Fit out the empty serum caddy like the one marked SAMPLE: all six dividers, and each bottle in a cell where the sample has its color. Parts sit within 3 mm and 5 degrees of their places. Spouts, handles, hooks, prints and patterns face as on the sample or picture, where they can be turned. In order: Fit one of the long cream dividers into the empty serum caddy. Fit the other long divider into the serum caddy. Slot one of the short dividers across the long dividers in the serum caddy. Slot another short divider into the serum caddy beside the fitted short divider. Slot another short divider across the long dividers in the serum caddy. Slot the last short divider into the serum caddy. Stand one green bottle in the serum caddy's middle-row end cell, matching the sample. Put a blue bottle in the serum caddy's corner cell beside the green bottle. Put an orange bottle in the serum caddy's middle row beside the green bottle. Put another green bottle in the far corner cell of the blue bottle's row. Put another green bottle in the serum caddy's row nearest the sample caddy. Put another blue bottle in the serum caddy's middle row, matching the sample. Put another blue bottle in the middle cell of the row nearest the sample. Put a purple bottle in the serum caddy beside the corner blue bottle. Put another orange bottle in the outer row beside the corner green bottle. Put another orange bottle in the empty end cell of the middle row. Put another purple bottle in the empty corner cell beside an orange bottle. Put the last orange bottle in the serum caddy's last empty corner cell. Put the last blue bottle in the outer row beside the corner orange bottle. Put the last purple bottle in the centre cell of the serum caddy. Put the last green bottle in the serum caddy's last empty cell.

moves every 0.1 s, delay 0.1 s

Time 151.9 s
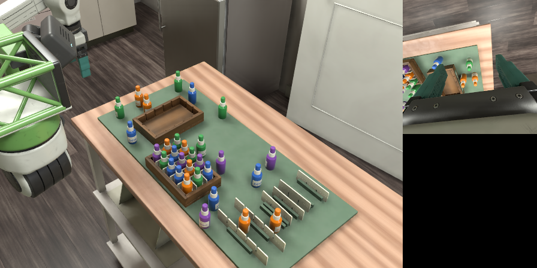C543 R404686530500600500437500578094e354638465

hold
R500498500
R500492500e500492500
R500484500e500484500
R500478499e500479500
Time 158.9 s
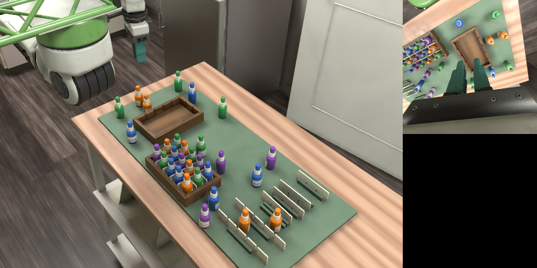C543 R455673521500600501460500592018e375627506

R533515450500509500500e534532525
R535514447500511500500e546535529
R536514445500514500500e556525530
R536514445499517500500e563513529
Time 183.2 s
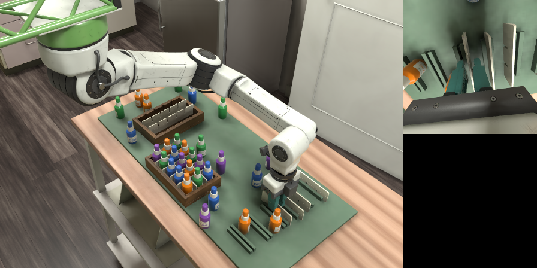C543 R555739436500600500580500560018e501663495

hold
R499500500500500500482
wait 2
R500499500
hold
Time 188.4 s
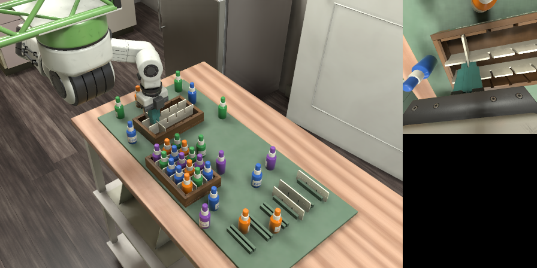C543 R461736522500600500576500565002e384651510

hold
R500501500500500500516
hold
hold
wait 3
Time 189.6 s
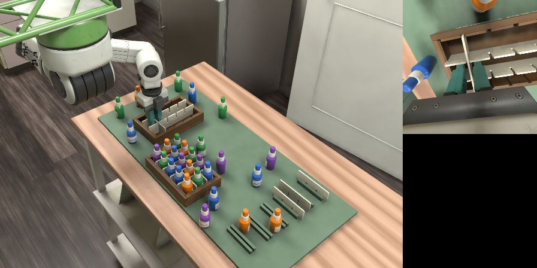C543 R461735522500600500576500565018e384650510

R516468489
R532471477
R545480467
R553490462e553508526
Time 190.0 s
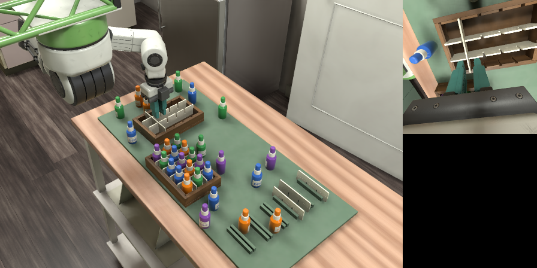C543 R468723517500600500576500566018e388645514

R555496461e562512524
R555499460e566516519
R555500460e569516514
R555500461500501500500e571515508
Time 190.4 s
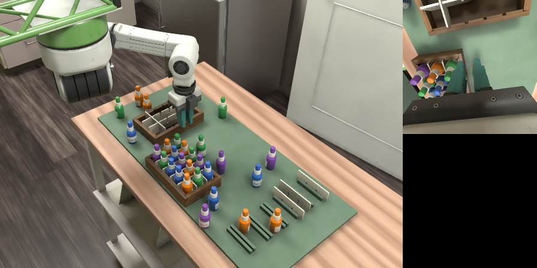C543 R492720501500600500576500565018e413650524

R555500461e573513502
R556500460e572510497
R555500460e571508491
R555500460e569507485
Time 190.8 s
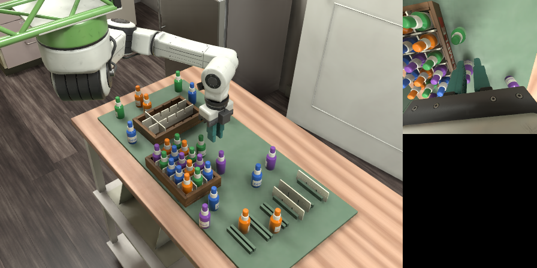C543 R515720485499600500576500565018e444656526

R555500461e566506480
R555500461e564504475
R555500460500501499500e561501471
R555501460e558500467
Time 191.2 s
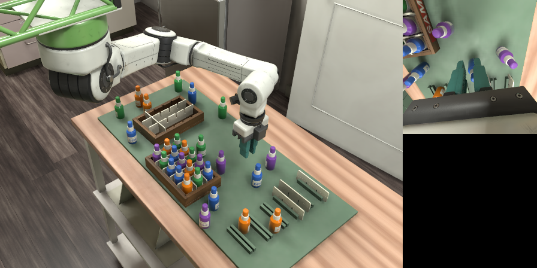C543 R539720468499600500576501565018e474658517

R555504462e554500463
R551513465e546503461
R543521470e536506463
R528524481
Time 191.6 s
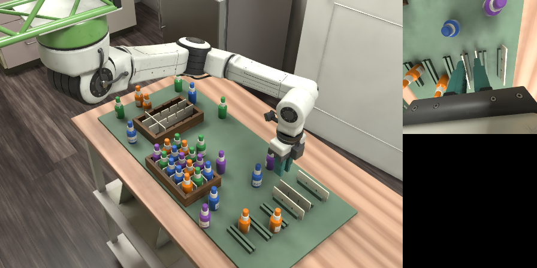C543 R562723452499600500577501564018e497659502

R514520492
R505511499
hold
hold
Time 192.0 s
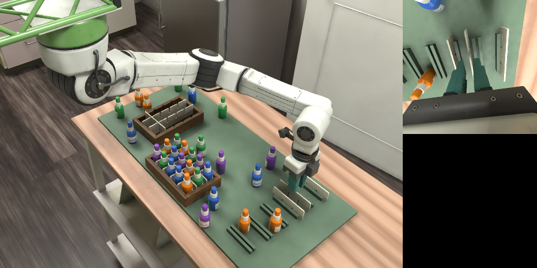C543 R570731446499600500577500564018e503662494

hold
hold
R500508501
R500516501
R500519500
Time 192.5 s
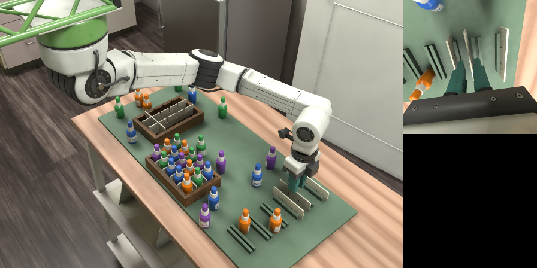C543 R570732447500600500577500564018e503662494

R500516500
R499510500
hold
R500500500
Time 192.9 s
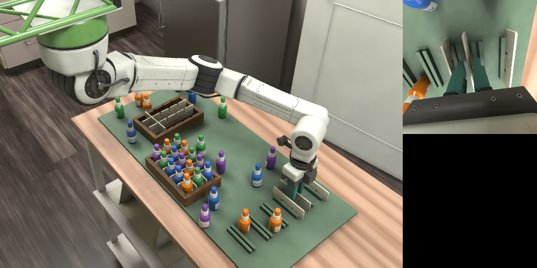C543 R570739447500600500577500564018e502666492

hold
R500500500500500500482
hold
R500499500
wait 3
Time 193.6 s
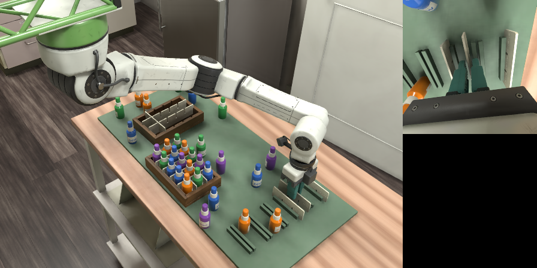C543 R570739447500600500577500564008e502666492

hold
hold
R500491500
R499480500
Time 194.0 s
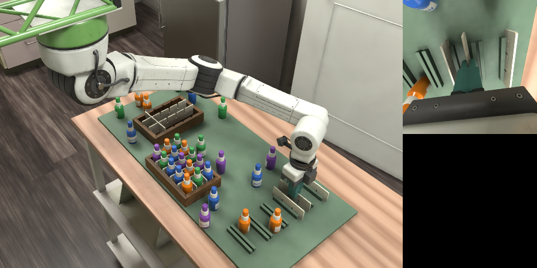C543 R570739447500600500577500564002e502666492

R496465503e499482513
R489456509e494477520
R476454520e481479530
R463461530e467484538
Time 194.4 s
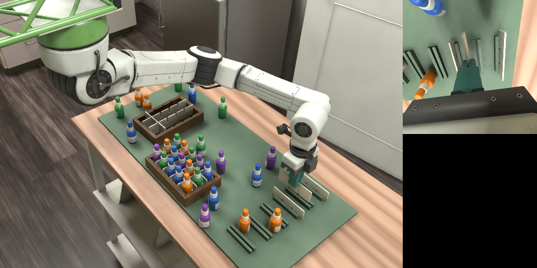C543 R568726448500600500577499564002e501659497

R454472538e456489541
R449482542e448494539
R447491543e442498535
R446497544e438500530
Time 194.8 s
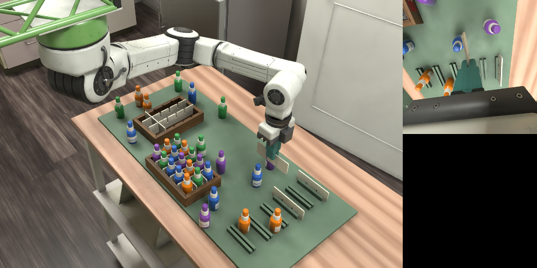C543 R550713463501600500577499564002e484654513

R446500544e435498526
R447501544e432497521
R447501543e429497516
R447500543e429495510
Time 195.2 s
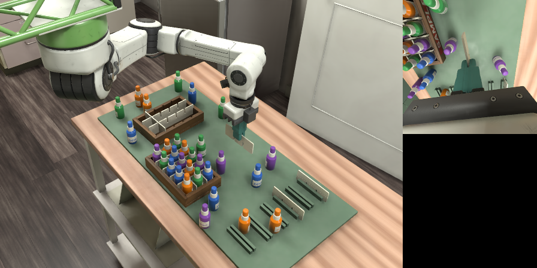C543 R527712482500600500577499564002e456654524

R446500544500499501500e429494504
R447500544e430491499
R447500543e433491493
R448500543e434488489
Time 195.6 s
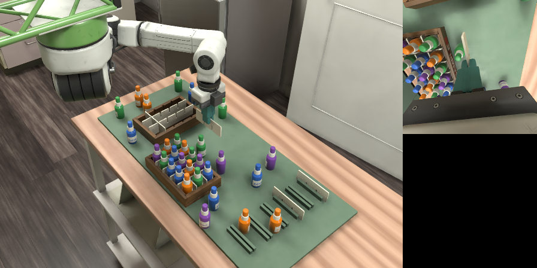C543 R504713500500600500576500565002e426651526

R447501543500499500500
R448503543
R452510540
R458518534
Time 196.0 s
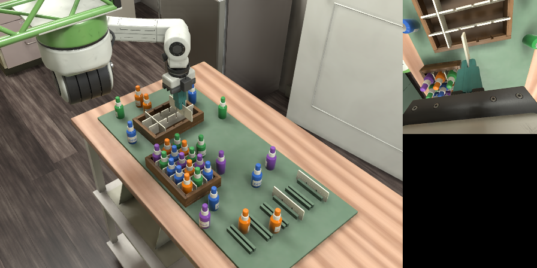C543 R481713518500600500576500565002e399647519

R472521523
R486519512
R496511503
hold
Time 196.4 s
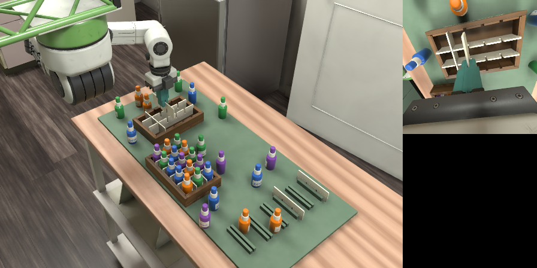C543 R469721528500600500576500565002e389650513

hold
R500500500
R500501500
R500504500
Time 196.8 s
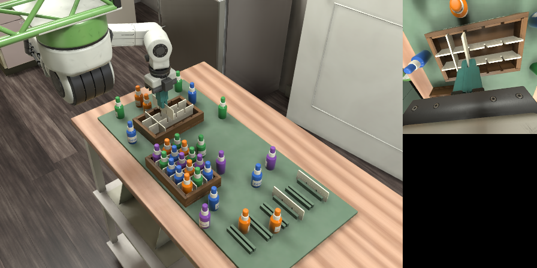C543 R468722529500600500576500565002e388650513

R501507500
R501509500e502502501
R500509500
R499509500
